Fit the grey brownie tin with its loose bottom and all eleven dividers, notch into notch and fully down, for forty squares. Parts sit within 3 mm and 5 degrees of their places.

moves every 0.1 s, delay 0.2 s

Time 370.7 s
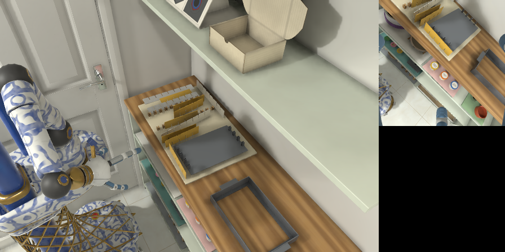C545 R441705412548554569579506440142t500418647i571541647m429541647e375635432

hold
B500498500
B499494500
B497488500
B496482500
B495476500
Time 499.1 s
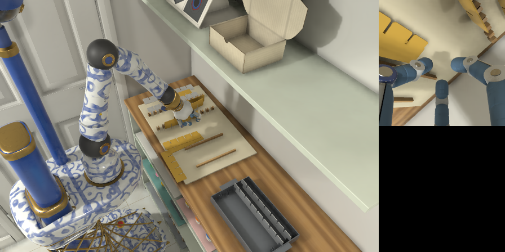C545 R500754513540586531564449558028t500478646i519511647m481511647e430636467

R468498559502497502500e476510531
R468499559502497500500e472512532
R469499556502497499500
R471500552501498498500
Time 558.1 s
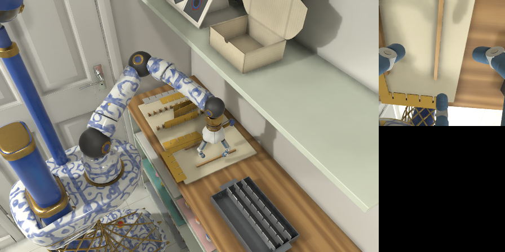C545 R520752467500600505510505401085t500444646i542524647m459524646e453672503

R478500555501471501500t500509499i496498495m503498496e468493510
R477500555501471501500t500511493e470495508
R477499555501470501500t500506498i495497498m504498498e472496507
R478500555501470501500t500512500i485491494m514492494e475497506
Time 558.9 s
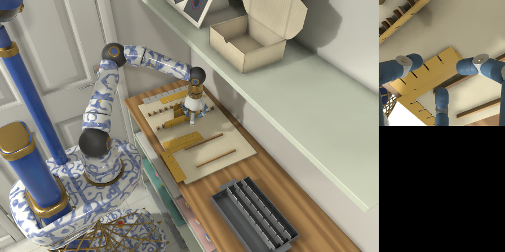C545 R501752513494600504581508442047t500465642i526515636m474515637e427668513

R477500557501470501500t500498498
R475500558501471501500
R475500560501471500500
R475500561501471500500e496515510
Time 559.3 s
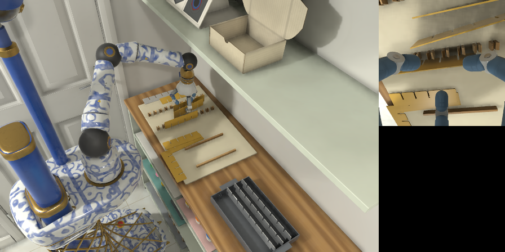C545 R491752536491600501598509482056t500463638i531518638m469518638e421669515

R475500560500473501500e500520511
R476502556500476501500e505522511
R479506550501478501500e508522510
R486516535501482501500
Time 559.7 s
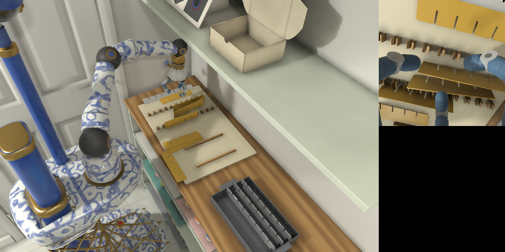C545 R481752561491599497597510521057t500463638i532519638m469518638e419675518

R493526519501487501500
R498526507501493500500
R500519502
R500510499
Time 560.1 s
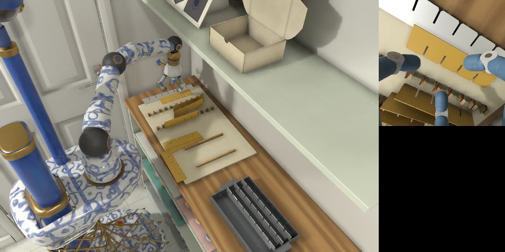C545 R476760574490599494589511544057t500463638i532519638m469518638e422684522

hold
hold
hold
R502505498502500501500
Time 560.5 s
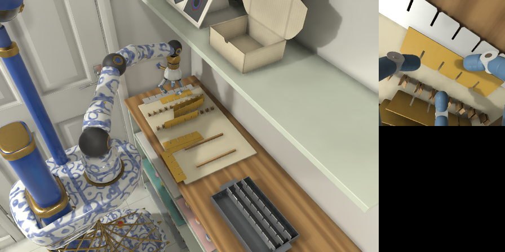C545 R476764574491599495589510544057t500463638i532519638m469518638e422686523

R503511496503500502500
R503515497
R501515499501500500500
R500513500
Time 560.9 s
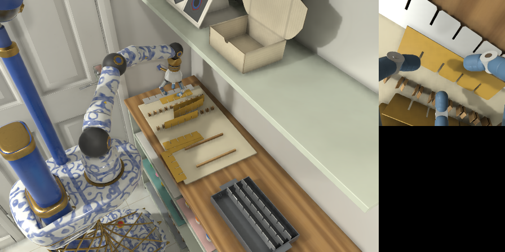C545 R476767573489599498589511545057t500463638i532519638m469518638e423686523

R500510499
R500508499
R500506500
R500504500
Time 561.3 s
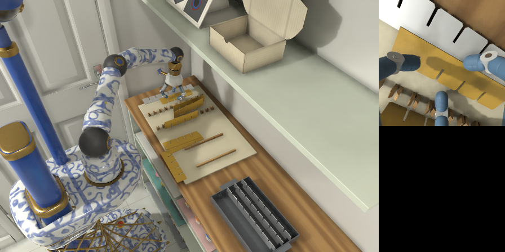C545 R477772573489599498589510545057t500463638i532519638m469518638e423688524

R500503500
R500502500
hold
R500501500m499501501
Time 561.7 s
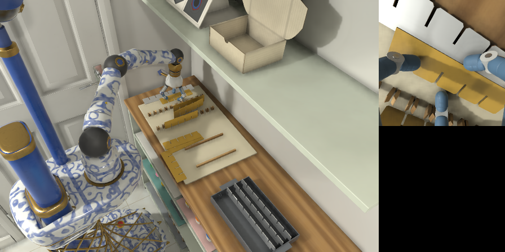C545 R477774573490599498589510545057t500463638i532519638m469518638e423689524

hold
Rt500502498i498498497m502499497
R500502500t500503498i498498499m502499499
R500502500t500504498i495497499m505498499
R500502500t500504498i495498499m504498499
R500503500t500502499i497499500m503498500
R500504500t500502499i498499499m503498499e499505502
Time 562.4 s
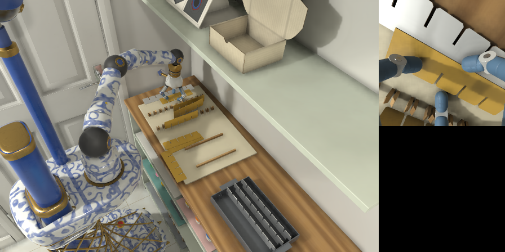C545 R477774573490599498589510545052t500466636i530517636m470517636e423689524

Rt500501499m502499499
R499504500i497500499m503499499
Rt500501498i496499498m504499498
Rt500502498
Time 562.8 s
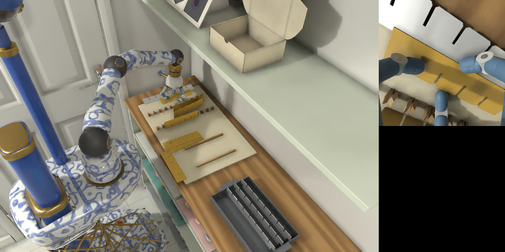C545 R477774573490599498589510545047t500469635i528515635m472515635e423690524

hold
Ri496499498m505498498
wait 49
R499500500
R499499500
R499498500
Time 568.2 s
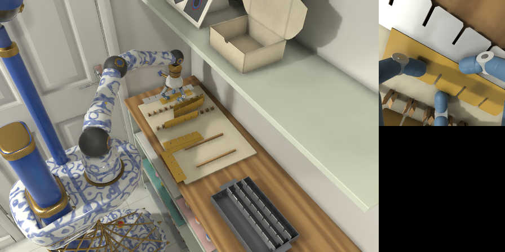C545 R477775573490599498589510545045t500471632i528514633m472515633e423690524

R499496500t500503499i493498497m507497497
R500495500
R500495500
R500494500
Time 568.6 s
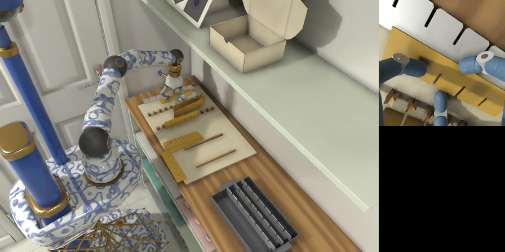C545 R477774573490599498589510545044t500473632i528514633m472514634e422690524

R500492500m507499497
R500489500
R500489499
R500493499
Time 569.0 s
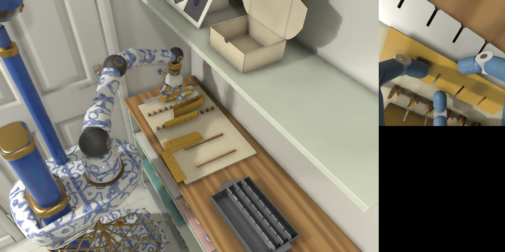C545 R477771573489599498589510545042t500474631i528513633m472513633e422688524

hold
hold
hold
R500499500
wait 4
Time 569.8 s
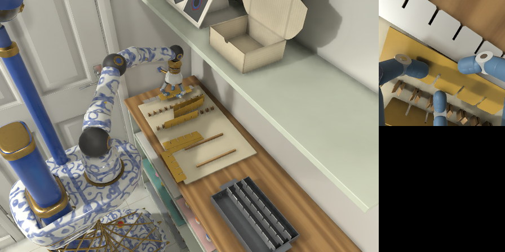C545 R477769573489599498589510545042t500474631i528513633m472513633e422687523

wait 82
R500494500
R500487500
R500479500
R501476498
R507475489501499500500
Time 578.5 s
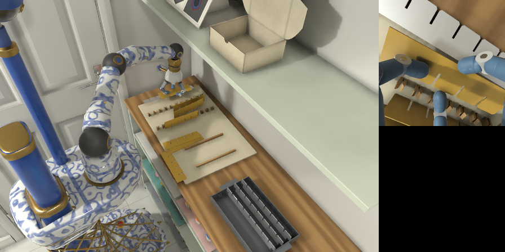C545 R477765573489599498589510545042t500474631i528513633m472513633e422686523

R514479479e500485493
R521487468501500501500e502486492
R525495461501500501500
R528498456502500500500
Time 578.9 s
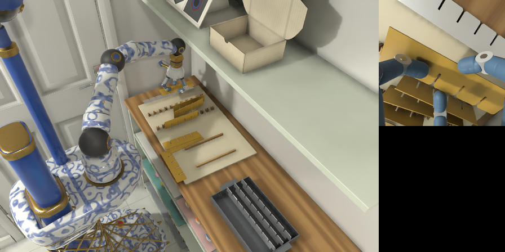C545 R480756567489599499588510546042t500474631i528513633m472513633e422679520

R528499455
R528500456501500500500e513489491
R528500456501500500500e515491491
R529500456502500500500e517492490
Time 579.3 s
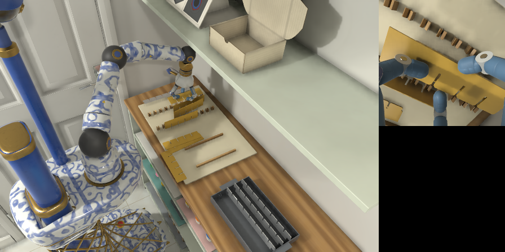C545 R491756549489599502588509546042t500474631i528513633m472513633e426673516

R528499456e519493489
R529499456501500500500e521494489
R528500456501500500500e523495488
R528500455502500500500e524497488
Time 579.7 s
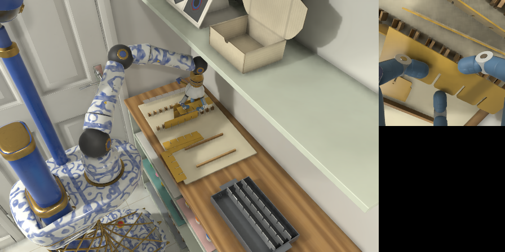C545 R503756531488599505588508546042t500474631i528513633m472513633e433669512

R528500456
R528499456501500500500
R528501457502500500500
R525506461e526505487
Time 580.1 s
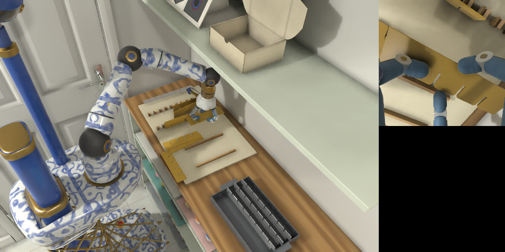C545 R514756513487599508588507547042t500474631i528513633m472513633e443668507

R520513468501500500500e523509491
R512521481e517512497
R506526491e512512501
R501525498501500499500e507511503
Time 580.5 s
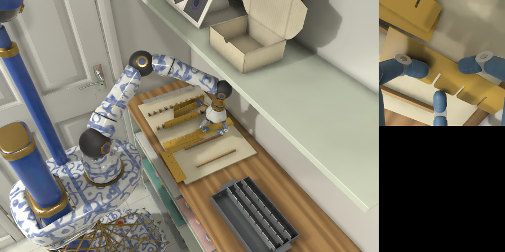C545 R524759498487599510588507547042t500474631i528513633m472513633e454669501

R500520499502500500500
R500515498507500503500
R502511498513500506500
R502508497514500507500
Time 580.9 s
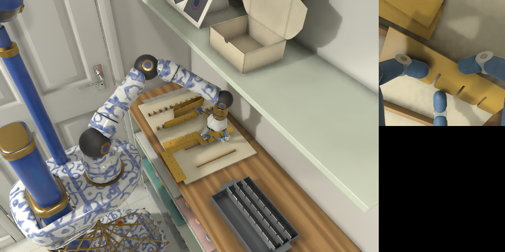C545 R524769497486598513588506547042t500474631i528513633m472513633e458674501

R501506497512500506500
R500504499509500505500
R501503499507500504500t500499500i495500498m506499497
R501502499i494499498m507499497
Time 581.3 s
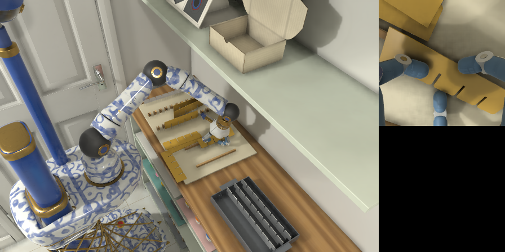C545 R524773497478593530588506548042t500474631i528513633m472513633e467676494

R500503500
Ri494500498m505500499
Rt500497501i497501499m502502500
Rt500495501i498502499m500503500
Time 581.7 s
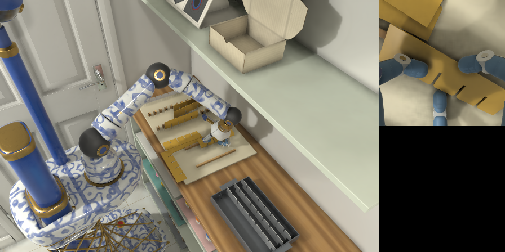C545 R525773497476591534587505548043t500473631i529513633m473512632e470677491

R499502500t500495501i499503500m499504501
Rt500495503i500504502m497505503
R500501500t500498501i499503501m497505503
R501500500t500496504i502504505m494507507
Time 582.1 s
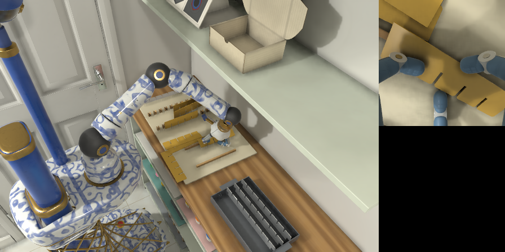C545 R525773497476591534588505548047t500469632i530515633m473513632e470676492

R501499499t500499501i501502503m494507506
R501498499t500496504i503502505m491510508
R502497499t500499501i501500501
R503495498t500495506i503501504m486512509
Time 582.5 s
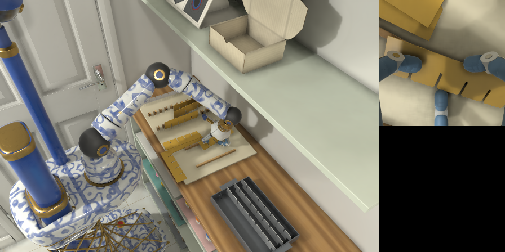C545 R525772496476591534588506548052t500465636i531519638m473515636e470676491

R504492496m486511507
R504487494i502500502m486509506
R505483493m488506503e500496496
R506479492m497499500e500495496
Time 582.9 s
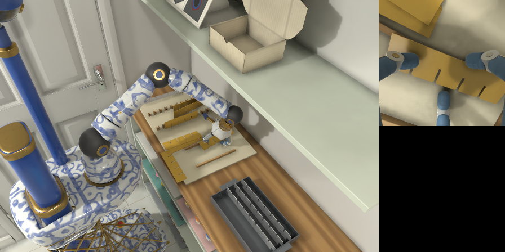C545 R526769495475591534587506548065t500461642i534521642m465524644e470675490

R506478492m506494497
R504485494m508493496
Rm507495497
hold
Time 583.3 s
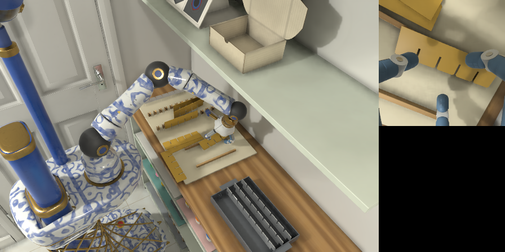C545 R528761492475591534587506548068t500460642i535520642m461524644e470673488

hold
R500494500500497500500t500502499i498499500m502499500
R499488501499493500500t500506498i493496498m507495498
R496484507499488499500t500501498i498499497m502499497
